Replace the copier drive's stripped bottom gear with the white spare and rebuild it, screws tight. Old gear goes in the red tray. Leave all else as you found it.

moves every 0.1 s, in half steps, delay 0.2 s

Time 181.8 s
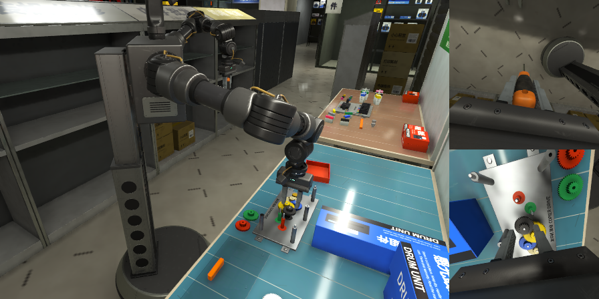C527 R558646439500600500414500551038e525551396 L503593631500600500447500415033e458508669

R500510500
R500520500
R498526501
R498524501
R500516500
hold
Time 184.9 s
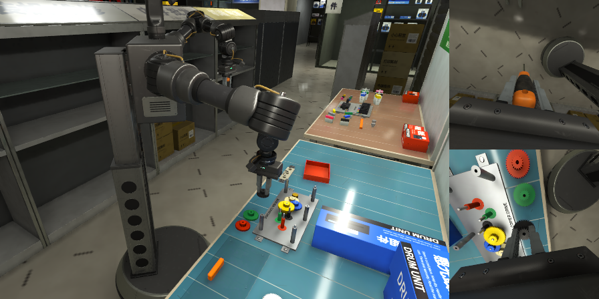C527 R535646456500600499414500551021e529552401 L503593631500600500447500415033e458508669

R500546500e492538503
R501524502
R500514500502500499517
hold
hold
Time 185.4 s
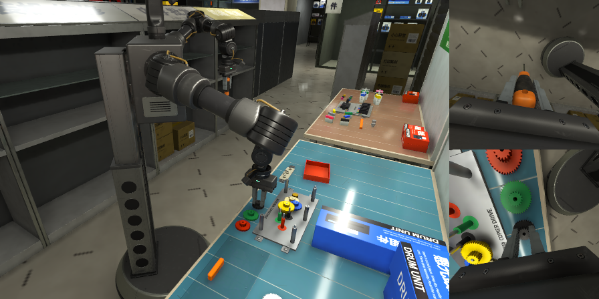C527 R533660457499600500414500551021e529562404 L503593631500600500447500415033e458508669

hold
hold
hold
hold
hold
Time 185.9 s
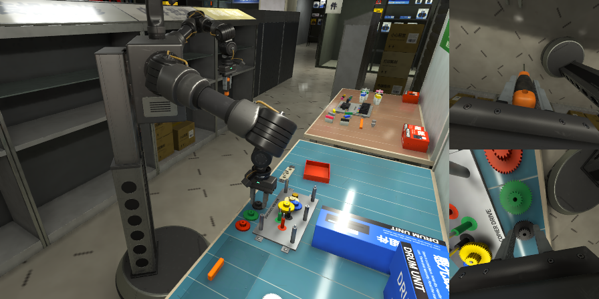C527 R533660457500600500414500551038e528562403 L503593631500600500447500415033e458508669

hold
R500488500
R500472500
R504448499
R512436496
R539442488
